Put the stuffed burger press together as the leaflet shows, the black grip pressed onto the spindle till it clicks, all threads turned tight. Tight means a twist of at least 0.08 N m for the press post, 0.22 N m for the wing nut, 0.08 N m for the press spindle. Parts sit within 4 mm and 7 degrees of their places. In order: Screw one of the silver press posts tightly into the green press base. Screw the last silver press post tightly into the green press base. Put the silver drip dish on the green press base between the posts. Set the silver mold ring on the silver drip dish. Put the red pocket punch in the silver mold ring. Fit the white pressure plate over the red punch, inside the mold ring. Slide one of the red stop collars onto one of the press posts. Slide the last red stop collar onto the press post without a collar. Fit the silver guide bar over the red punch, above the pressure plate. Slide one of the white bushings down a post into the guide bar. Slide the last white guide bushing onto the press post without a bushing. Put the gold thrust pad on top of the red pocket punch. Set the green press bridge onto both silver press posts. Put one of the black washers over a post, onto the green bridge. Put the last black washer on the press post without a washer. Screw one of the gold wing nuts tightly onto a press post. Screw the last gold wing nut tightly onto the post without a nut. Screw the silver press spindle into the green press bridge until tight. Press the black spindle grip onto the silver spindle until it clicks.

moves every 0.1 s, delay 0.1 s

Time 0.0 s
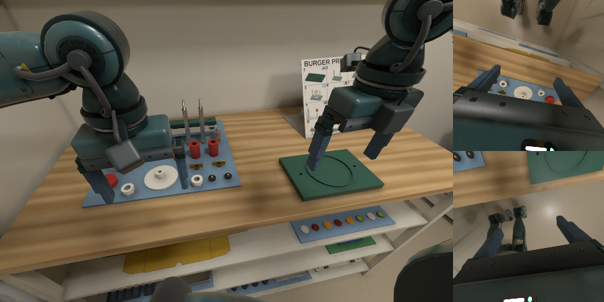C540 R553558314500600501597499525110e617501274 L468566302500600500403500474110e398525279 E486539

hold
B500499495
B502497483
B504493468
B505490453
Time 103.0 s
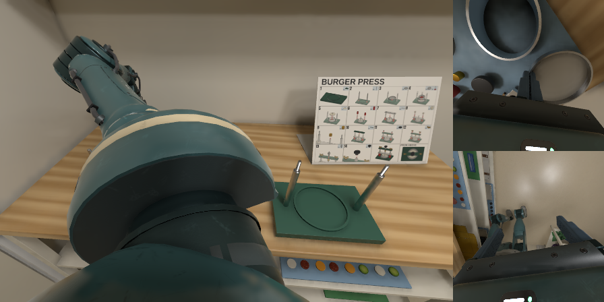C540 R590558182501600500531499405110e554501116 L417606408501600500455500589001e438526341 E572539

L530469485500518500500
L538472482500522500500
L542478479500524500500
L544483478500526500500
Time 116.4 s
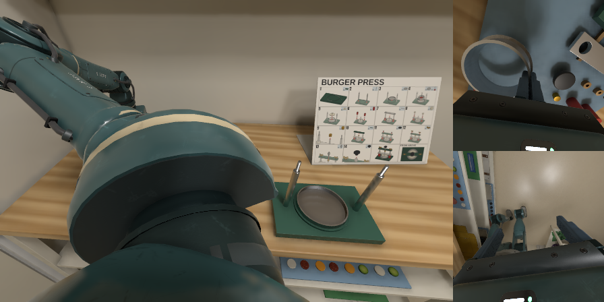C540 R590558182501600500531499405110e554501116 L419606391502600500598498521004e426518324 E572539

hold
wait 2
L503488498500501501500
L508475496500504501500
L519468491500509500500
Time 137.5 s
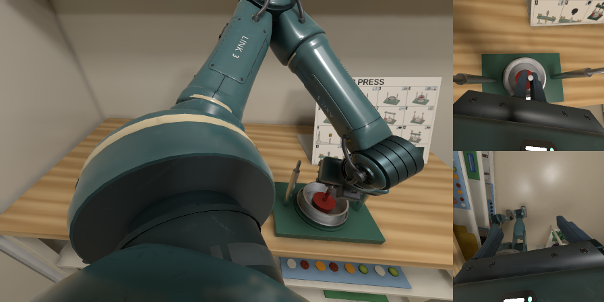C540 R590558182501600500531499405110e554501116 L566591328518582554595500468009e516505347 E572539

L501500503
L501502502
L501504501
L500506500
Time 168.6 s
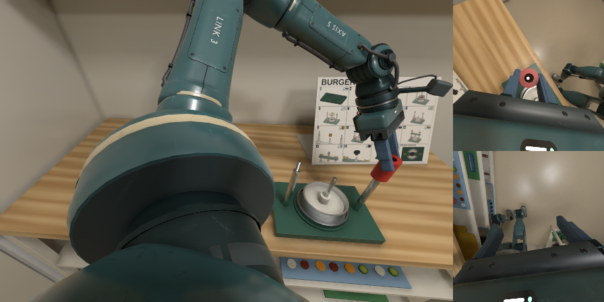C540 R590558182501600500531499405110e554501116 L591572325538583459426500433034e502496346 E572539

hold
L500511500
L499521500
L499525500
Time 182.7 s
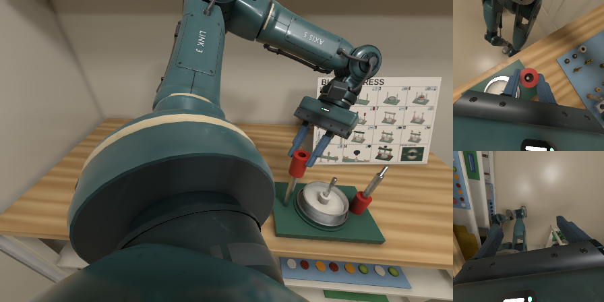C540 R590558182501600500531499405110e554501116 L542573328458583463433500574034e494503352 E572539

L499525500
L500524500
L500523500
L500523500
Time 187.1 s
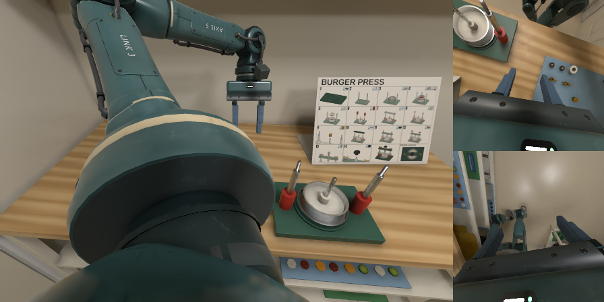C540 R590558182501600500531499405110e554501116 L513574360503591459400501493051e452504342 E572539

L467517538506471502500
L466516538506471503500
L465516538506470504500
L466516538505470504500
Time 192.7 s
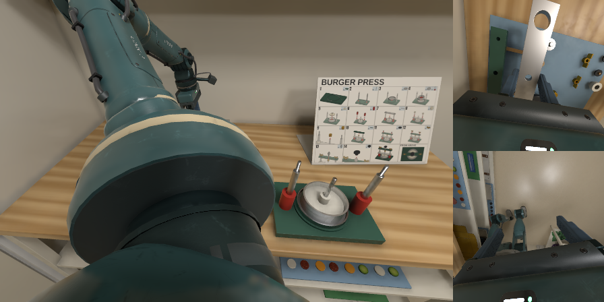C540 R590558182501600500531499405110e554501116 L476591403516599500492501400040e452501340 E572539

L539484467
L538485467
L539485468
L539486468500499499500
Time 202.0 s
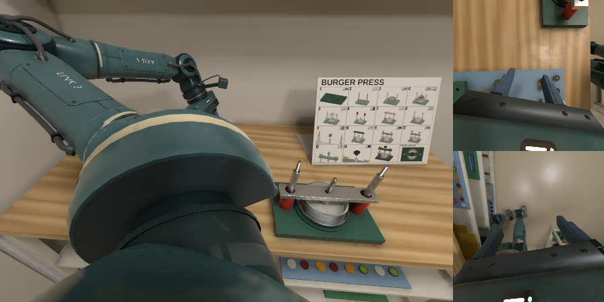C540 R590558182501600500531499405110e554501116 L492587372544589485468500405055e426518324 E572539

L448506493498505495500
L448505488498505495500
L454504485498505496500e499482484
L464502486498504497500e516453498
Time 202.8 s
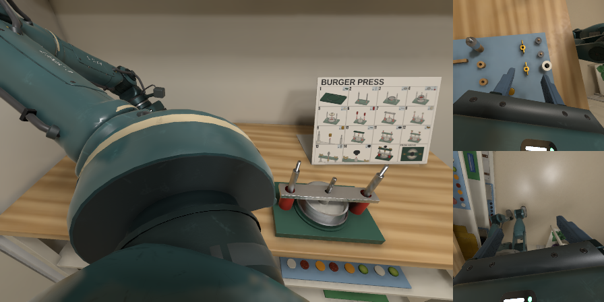C540 R590558182501600500531499405110e554501116 L457591363552582476458500409055e426505314 E572539

L454500478498504496500e504494501
L453502477498504496500e497503499
L452504478497505496500e492512498
L451508480497505496500e487522499
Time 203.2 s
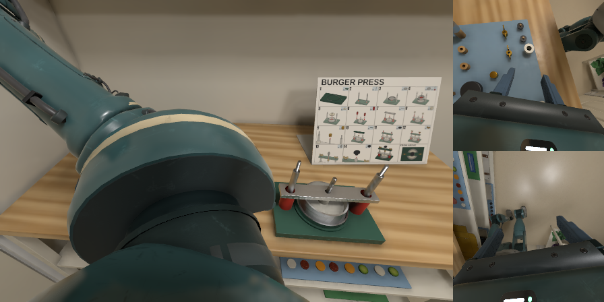C540 R590558182501600500531499405110e554501116 L437591354555578471453501412055e428503314 E572539

L454516483497505496500e486530502
L460526489497504497500
L470530494498503498500
L484526498499502499500e492530504
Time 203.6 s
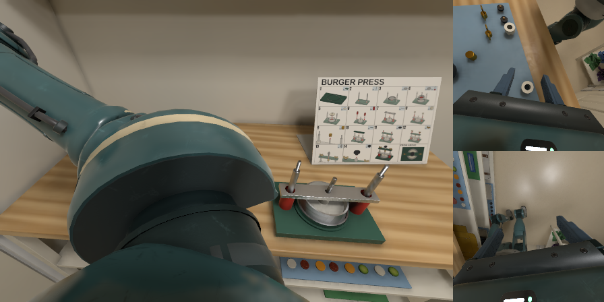C540 R590558182501600500531499405110e554501116 L418599347558574465447501415055e422515314 E572539

L495517500
hold
L500502500
hold
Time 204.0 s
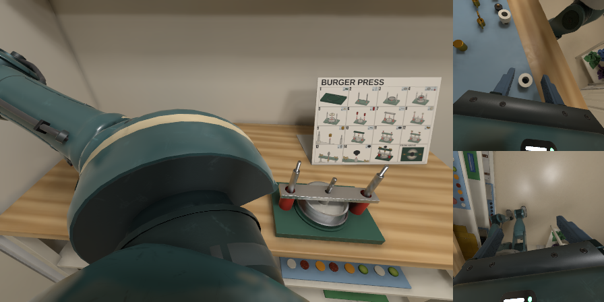C540 R590558182501600500531499405110e554501116 L415606347558573464446501416055e420524316 E572539

hold
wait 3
L501506501
L502512501500501499500
L502515501
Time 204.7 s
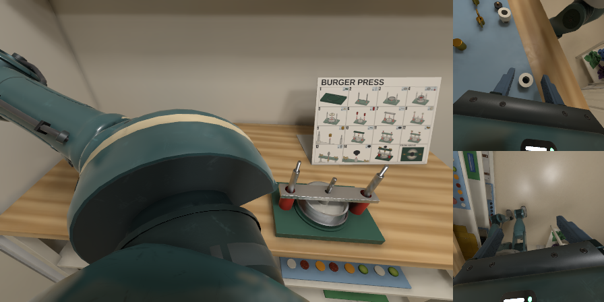C540 R590558182501600500531499405110e554501116 L416607347558573464446501416055e420525316 E572539

L500516501
L500512500
L500508500
L500504500
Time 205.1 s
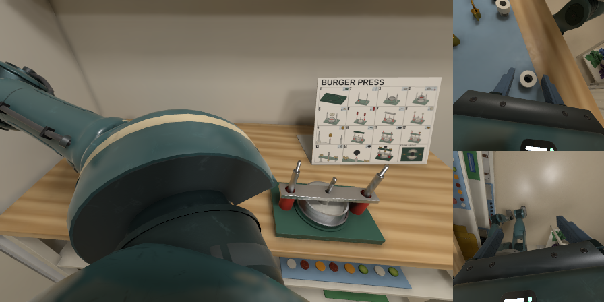C540 R590558182501600500531499405110e554501116 L416613347558573463446501416055e419530317 E572539

hold
hold
L499500500500500501460
L500500500500500500460
L500500500500500500460
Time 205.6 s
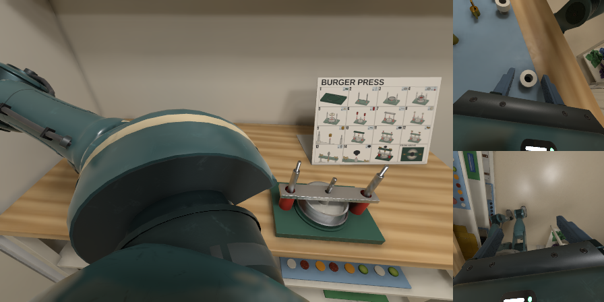C540 R590558182501600500531499405110e554501116 L416614347558573463446501416055e419530317 E572539

L500500500500500500460
L500499500500500500463
hold
L500500500
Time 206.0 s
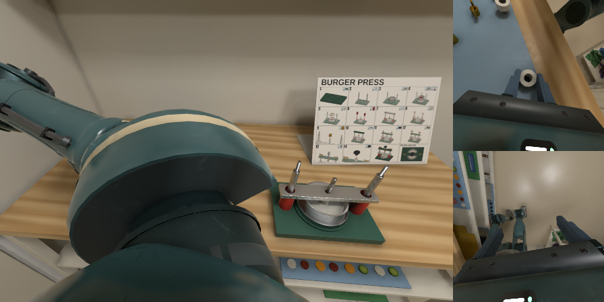C540 R590558182501600500531499405110e554501116 L416614347558573463446501416031e419530317 E572539

hold
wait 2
L500496500
L500491500
L500485500
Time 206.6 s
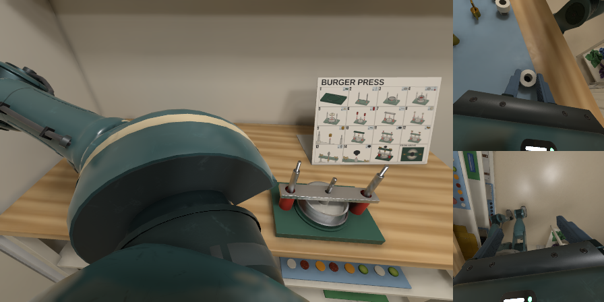C540 R590558182501600500531499405110e554501116 L416613347558573463446501416031e419530317 E572539

L500482500
L500485500
L500490500
L500495500
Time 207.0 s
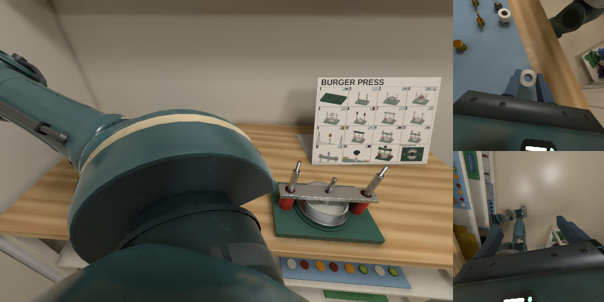C540 R590558182501600500531499405110e554501116 L416606347558573463446501416031e420525316 E572539

L500498500
hold
hold
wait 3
L504488499500501500500
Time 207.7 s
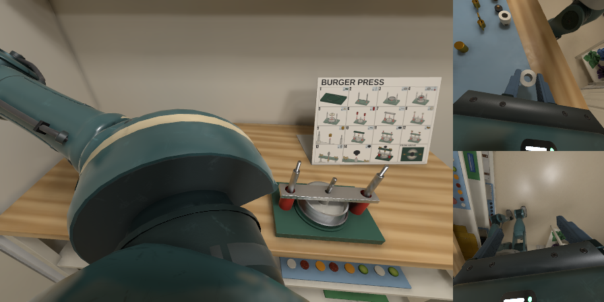C540 R590558182501600500531499405110e554501116 L416605347558573463446501416031e420524316 E572539

L510476499500503500500
L522470498500507500500
L535469499499512500500
L543472500499515500500e518465504
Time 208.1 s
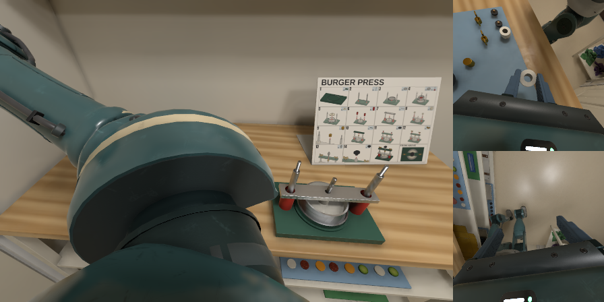C540 R590558182501600500531499405110e554501116 L423595347554573459439501421031e422516314 E572539

L547477502500515499500e519471506
L548482503500516499500
L549484503500517499500
L550485503500517499500
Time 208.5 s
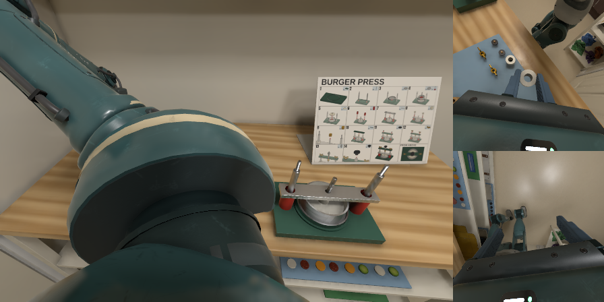C540 R590558182501600500531499405110e554501116 L444585348542574447421500438031e430502316 E572539

L549486503499516499500
L549486502499517500500
L549485500500517500500e518491514
L548485497500516499500e518492514
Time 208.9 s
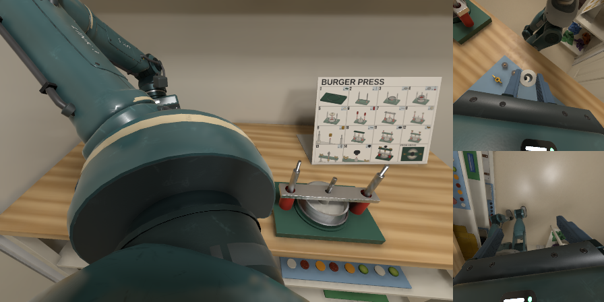C540 R590558182501600500531499405110e554501116 L465578349526573437408500461031e437497322 E572539

L548485495500516499500
L548486493500517499500
L548486491500517499500
L547485489500517500500
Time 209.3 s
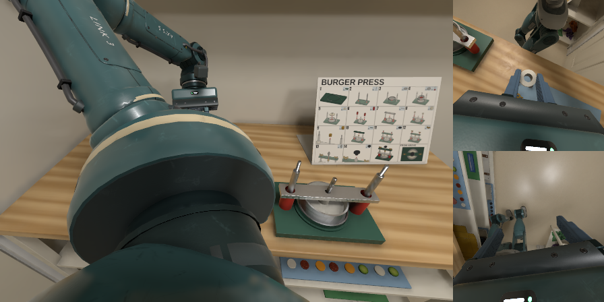C540 R590558182501600500531499405110e554501116 L487572346509574433401500487031e445494328 E572539

L546485487499517500500e521502520
L546486485499516499500e524504521
L546486484500516499500e525508522
L546486483500516500500e528510524
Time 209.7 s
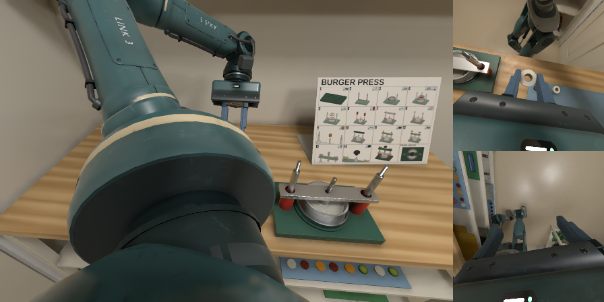C540 R590558182501600500531499405110e554501116 L507565340491573433401500513031e454496337 E572539

L545486482499516500500e533511524
L545488483499516499500e540510522
L545492485500516499500e547505517
L544501487500515499500e554499510
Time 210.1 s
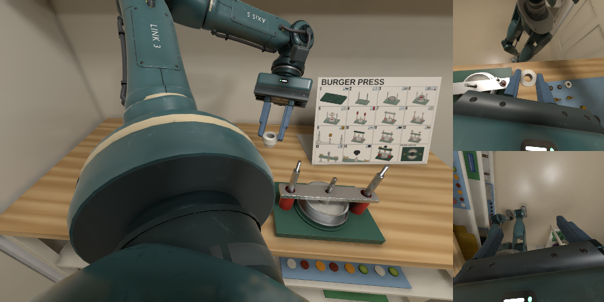C540 R590558182501600500531499405110e554501116 L527559332473573437408499538031e469500347 E572539

L541511489500514499500e556496503
L528516493500509500500
L513517497500504500500
L503511500
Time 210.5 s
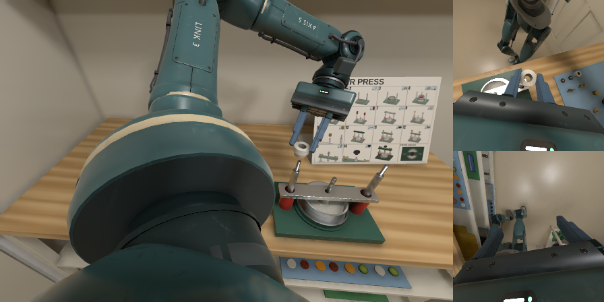C540 R590558182501600500531499405110e554501116 L541564328462573443416499554031e491499350 E572539

L500504501500500499500
L500500500
hold
hold
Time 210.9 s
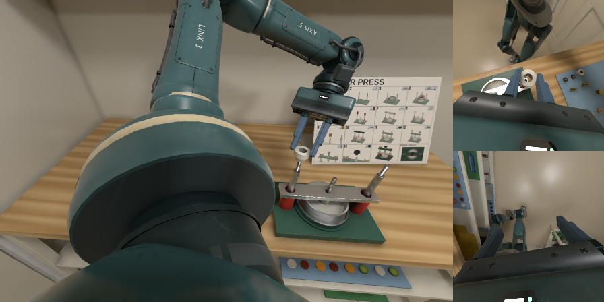C540 R590558182501600500531499405110e554501116 L542566328463573443416500555031e492500350 E572539

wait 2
L501506500
L501511500
L500513500
L500514500
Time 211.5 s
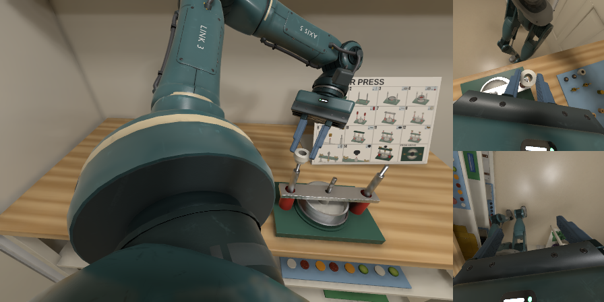C540 R590558182501600500531499405110e554501116 L542568328463573443416499555031e493501351 E572539

L500514500
L500513500
L500509500
L500505500
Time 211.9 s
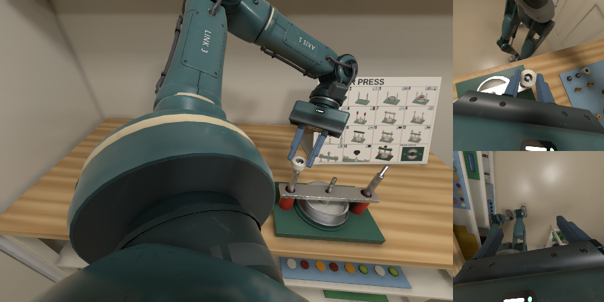C540 R590558182501600500531499405110e554501116 L542574328463573443416499555031e495503352 E572539

L500503500
L500503500
hold
L500502500
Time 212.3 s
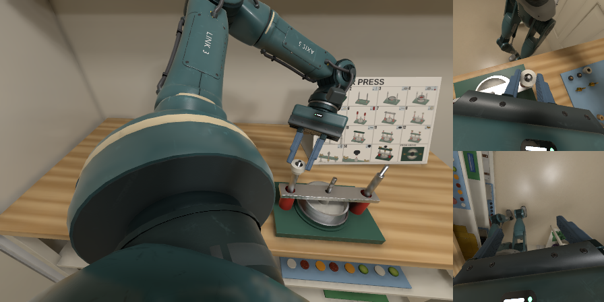C540 R590558182501600500531499405110e554501116 L542576328463573443416499555031e495504352 E572539

hold
hold
hold
L500507501
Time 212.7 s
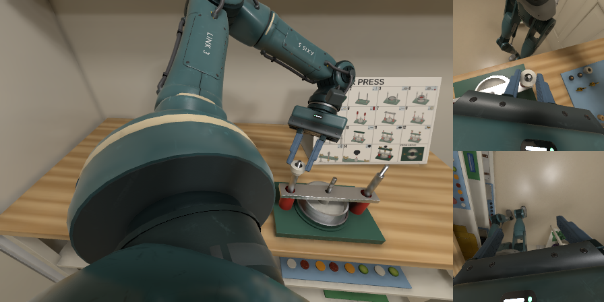C540 R590558182501600500531499405110e554501116 L542577328463573443416499555031e495504352 E572539

L499515501
L499518500e507505502
L500518500e507504501
L500518500e507506502
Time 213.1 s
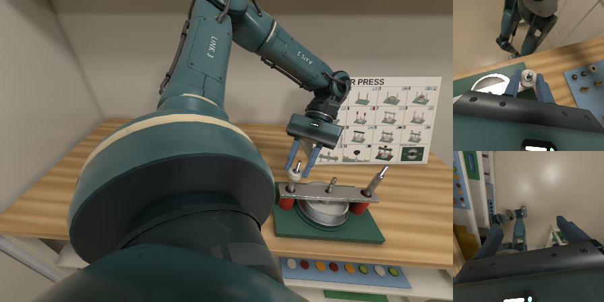C540 R590558182501600500531499405110e554501116 L542583328462573443416500555031e497506353 E572539

L500517500e506507503
L500517500e506506502
L500517500e506506502
L500511500e504504501
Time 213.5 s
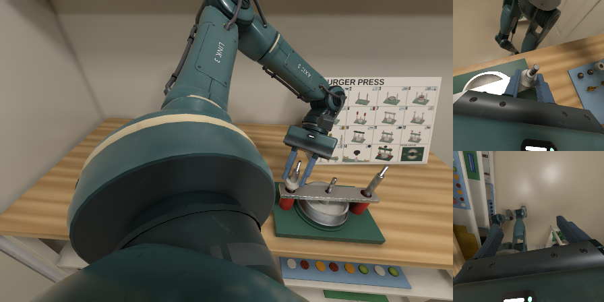C540 R590558182501600500531499405110e554501116 L542591328463573443416499555031e500508354 E572539

L500506500
L500503500
hold
L500501500
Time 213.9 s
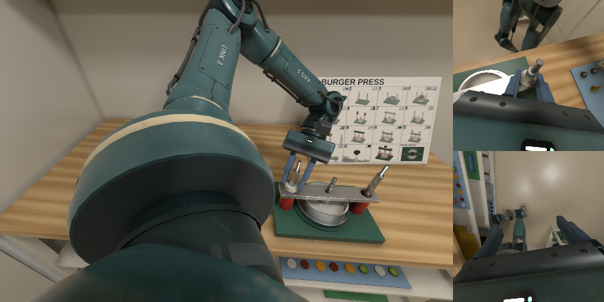C540 R590558182501600500531499405110e554501116 L542593328463573443416499555031e501510354 E572539

hold
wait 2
L500501500
L500503500
L500503500
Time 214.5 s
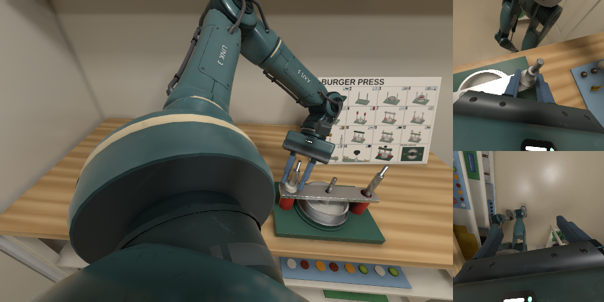C540 R590558182501600500531499405110e554501116 L542594328463573443416499555031e502510354 E572539

L500503500
L500503500
L500503500
hold
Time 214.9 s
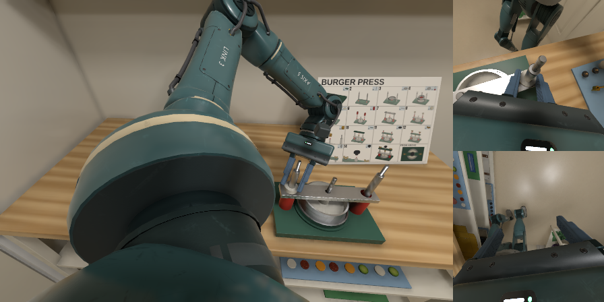C540 R590558182501600500531499405110e554501116 L542595328463573443416499555031e502511355 E572539

hold
L500501500500500500515
hold
L500500500
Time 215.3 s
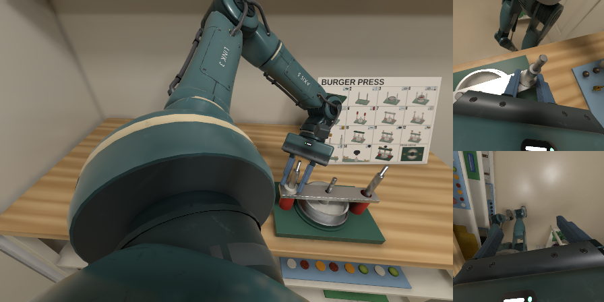C540 R590558182501600500531499405110e554501116 L542596328463574443416500555036e502511355 E572539

hold
hold
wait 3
L500490500
L500479500
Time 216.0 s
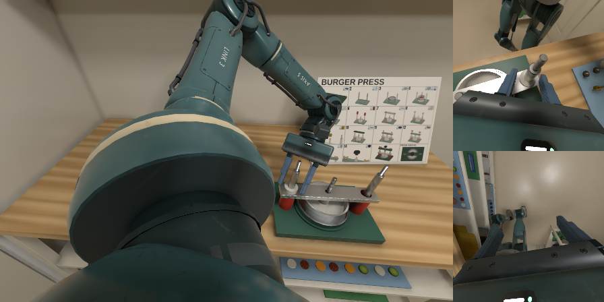C540 R590558182501600500531499405110e554501116 L542596328463573443416500555046e502511355 E572539

L500469500
L500461500e487484494
L500457500e487483493
L498459500500500500508e486486494
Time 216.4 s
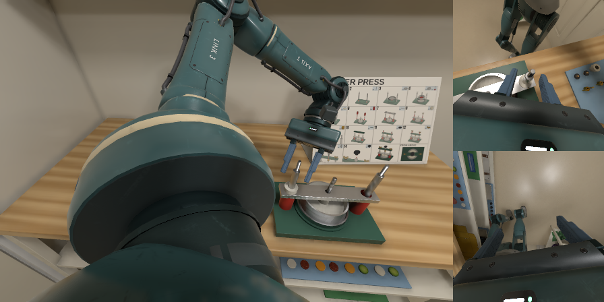C540 R590558182501600500531499405110e554501116 L542583328463574443416500555046e497506353 E572539

L487464502500497500500e474490496
L474474505501495500500
L463491506501493499500
L457507507502492499500e448509497
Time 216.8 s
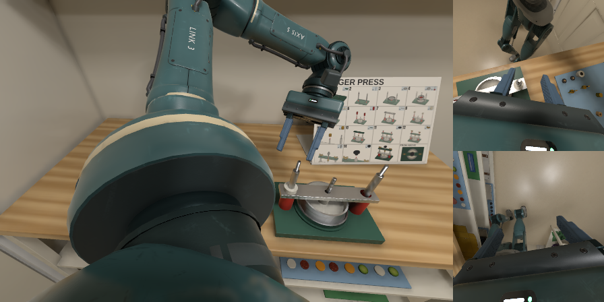C540 R590558182501600500531499405110e554501116 L536567329466574443414500551054e485502351 E572539

L454516507502492500500e454500489
L453520508502492500500e460490481
L452522508502492500500
L451522509503491500500
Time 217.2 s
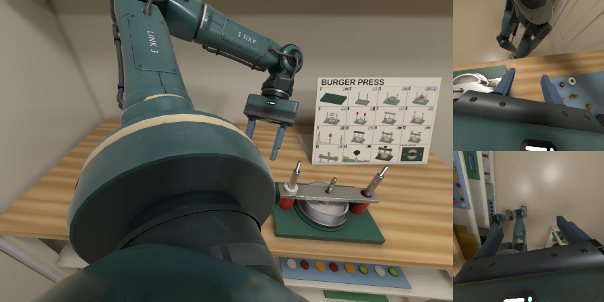C540 R590558182501600500531499405110e554501116 L517573332475576441408500539054e464502347 E572539

L452522509503491499500
L452522509503492499500
L453522509503492500500e485489480
L452522510503491500500e484495483
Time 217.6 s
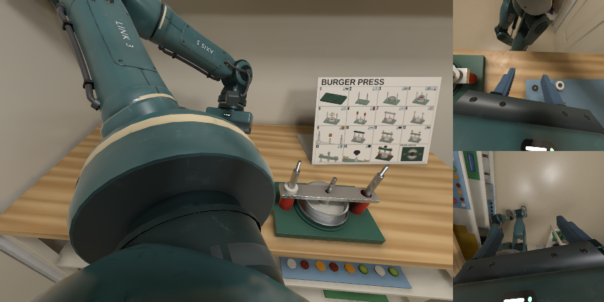C540 R590558182501600500531499405110e554501116 L495582336485579440403501525054e451497336 E572539

L453523509503491500500e477505485
L454525509503492501500e480508489
L458529509503493501500
L464532507503494500500
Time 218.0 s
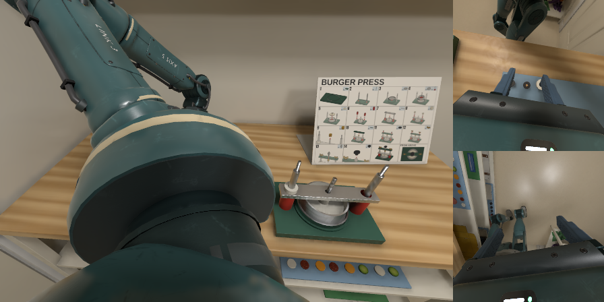C540 R590558182501600500531499405110e554501116 L475593340494581442401501512054e443498330 E572539

L475528505502496500500
L489519503501498501500
L496511501
L499504500
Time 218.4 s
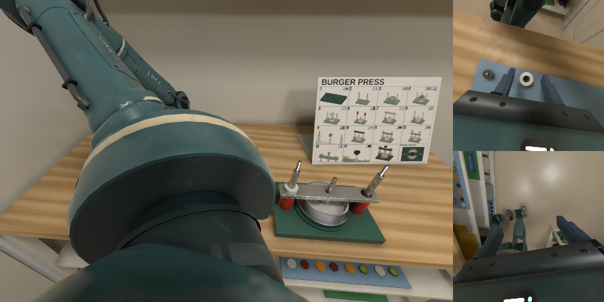C540 R590558182501600500531499405110e554501116 L464605342498583444400501505054e441502331 E572539

hold
hold
hold
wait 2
L501505500500500499500
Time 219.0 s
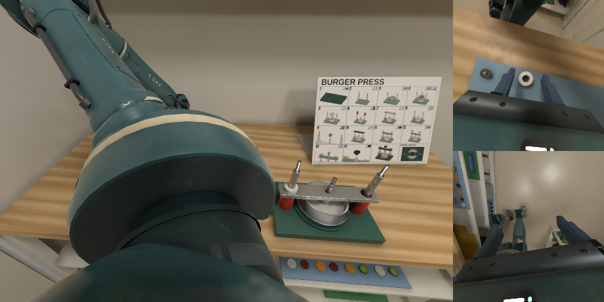C540 R590558182501600500531499405110e554501116 L463606342497583444400500505054e441503332 E572539

L502511501
L501514501
L500514500
L500511500
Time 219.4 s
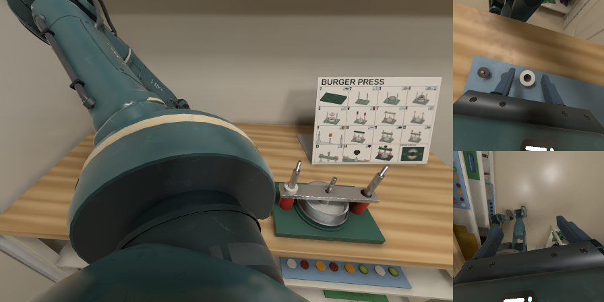C540 R590558182501600500531499405110e554501116 L464610342498583444400501505054e441505334 E572539

L500508500
hold
L500501500
L500500500500500500460
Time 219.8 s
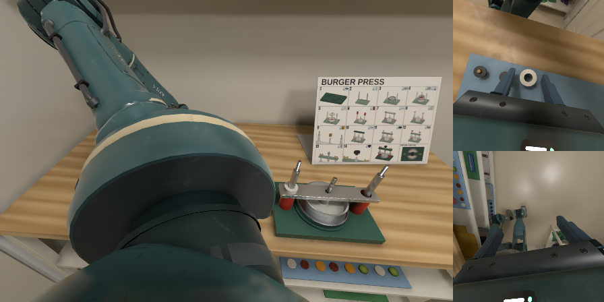C540 R590558182501600500531499405110e554501116 L464613342498583444400501505054e442507336 E572539

L500500500500500500460
L500500500500500500460
L500500500500500500460
L500500500500500500465
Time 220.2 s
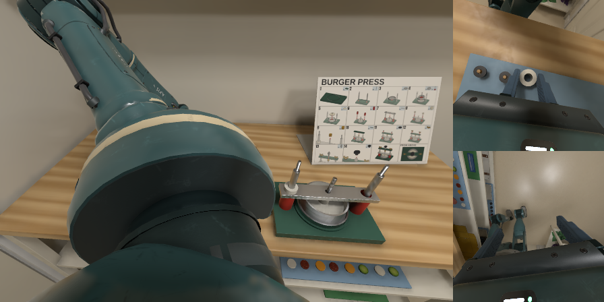C540 R590558182501600500531499405110e554501116 L464613342498583444400501505031e442507336 E572539

hold
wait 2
L500496500
L500491500
L500485500
